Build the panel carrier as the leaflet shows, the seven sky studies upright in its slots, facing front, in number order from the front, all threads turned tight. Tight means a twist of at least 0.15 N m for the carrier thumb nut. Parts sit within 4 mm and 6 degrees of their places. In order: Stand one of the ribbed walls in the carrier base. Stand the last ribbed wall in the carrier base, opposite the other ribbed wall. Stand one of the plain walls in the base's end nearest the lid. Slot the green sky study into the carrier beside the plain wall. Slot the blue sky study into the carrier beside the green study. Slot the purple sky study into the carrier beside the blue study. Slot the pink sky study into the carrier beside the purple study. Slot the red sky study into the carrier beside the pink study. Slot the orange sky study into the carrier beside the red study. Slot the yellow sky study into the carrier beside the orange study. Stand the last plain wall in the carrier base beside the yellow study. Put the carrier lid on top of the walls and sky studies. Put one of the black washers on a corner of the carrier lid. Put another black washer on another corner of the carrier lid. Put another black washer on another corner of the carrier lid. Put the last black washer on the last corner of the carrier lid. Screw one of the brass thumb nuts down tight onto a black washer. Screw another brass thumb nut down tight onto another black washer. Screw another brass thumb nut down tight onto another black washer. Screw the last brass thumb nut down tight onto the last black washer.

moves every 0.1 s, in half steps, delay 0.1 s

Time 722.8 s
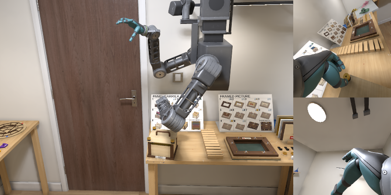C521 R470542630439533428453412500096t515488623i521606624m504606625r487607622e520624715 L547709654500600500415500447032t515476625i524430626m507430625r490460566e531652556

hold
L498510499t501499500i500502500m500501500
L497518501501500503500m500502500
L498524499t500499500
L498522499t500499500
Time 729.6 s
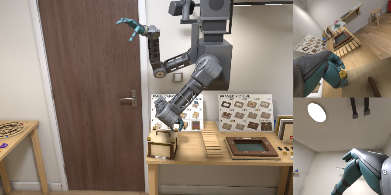C521 R470542630439533428453412500096t515488623i521606624m504606625r487607622e520624715 L546716653500600500400500497033t515477624i524429625m506429625r490460564e526650570

L500452500
L497434491500494500500
L489436473500482500500
L482452459500472500500t500511500i500489500m500489500
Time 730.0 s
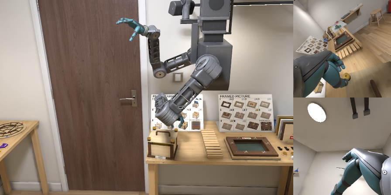C521 R470542630439533428453412500096t515488623i521606624m504606625r487607622e520624715 L546707653500600500400500495032t515476624i524430625m506429625r490460566e524648568

L479472452500466500500t500523500i500477500m500477500
L477486451501464498500t500531499i500468499m500468500
L477492448501464498500t500526498i500475499m500475500
L477492448500462500500
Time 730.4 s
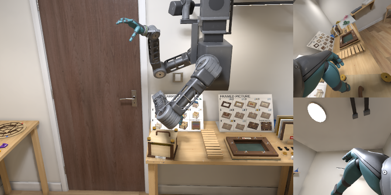C521 R470542630439533428453412500096t515488623i521606624m504606625r487607622e520624715 L541700642500600500405500469086t515502625i524402625m506402626r490460566e527644548

L477492451500462500500
L477492451500464500500
L477492448500464500500
L477492448500464500500
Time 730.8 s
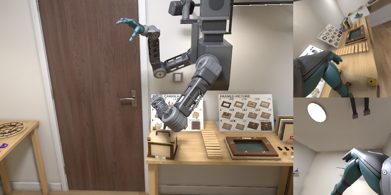C521 R470542630439533428453412500096t515488623i521606624m504606625r487607622e520624715 L537698631499600500417500444096t515512623i524394624m506394625r490460566e534640533

L479492449501464498500
L477490451501464498500
L476490450500464500500
L476490450500464500500
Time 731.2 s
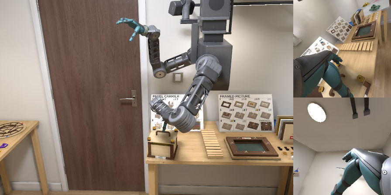C521 R470542630439533428453412500096t515488623i521606624m504606625r487607622e520624715 L532696621500600500435500424096t515512623i524394624m506394625r490460566e542632520

L479492449500464500500
L479492449500464500500
L477490451500464500500
L476490450500464500500
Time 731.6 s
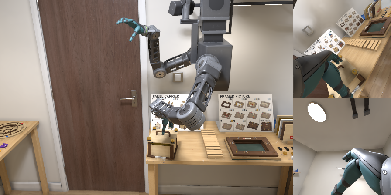C521 R470542630439533428453412500096t515488623i521606624m504606625r487607622e520624715 L528694611500600500454500411096t515512623i524394624m506394625r490460566e548625512

L477490448502464501500
L479492449502462501500
L479492449500462500500
L479492452501466498500
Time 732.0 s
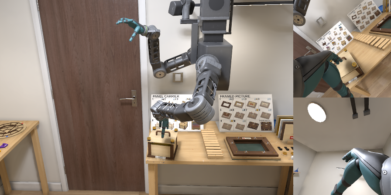C521 R470542630439533428453412500096t515488623i521606624m504606625r487607622e520624715 L523692601499600500480500402096t515512623i524394624m506394625r490460566e556614504

L480492458501470498500
L485494468500478500500
hold
hold
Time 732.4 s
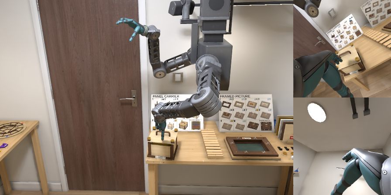C521 R470542630439533428453412500096t515488623i521606624m504606625r487607622e520624715 L519690592500600500502500400096t515512623i524394624m506394625r490460566e561604501

L499500502500500500500
L500500500
hold
hold
